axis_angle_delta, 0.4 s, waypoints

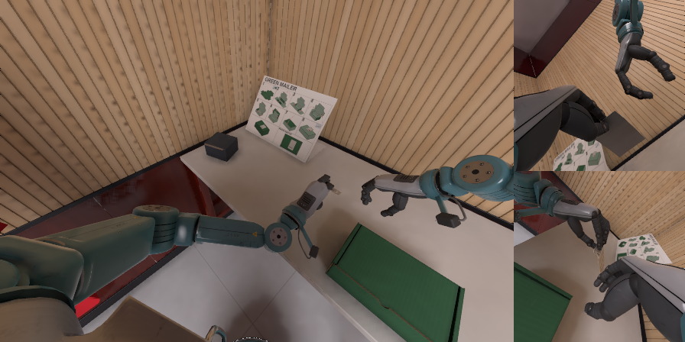R 548 -162 939, 4 -2 -100, 53 85 1, 34, tips 15 22 124, 21 71 125, 4 71 126. L 561 -30 944, 84 -34 -42, -39 16 -91, 0, tips 15 -40 123, 21 -51 125, 4 -52 125. Base. Head 22 44. Camera 146 32 1364, 67 26 -69, 37 -93 0

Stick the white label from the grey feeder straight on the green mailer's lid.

right position: 0.0 -0.1 0.0; rotation: 0.59 0.01 0.80 0.7; gripper: 3.4; thumb: 0.0 0.0 0.1; index: 0.0 0.0 0.0; middle: 0.0 -0.1 -0.1
left position: 0.0 -0.1 0.0; rotation: 0.87 -0.35 0.36 0.1; thumb: 0.1 -0.9 -0.3; index: -0.1 0.8 -0.3; middle: 0.0 0.3 -0.2
base: -7.4 -8.9 -0.1
head: -0.1 0.0
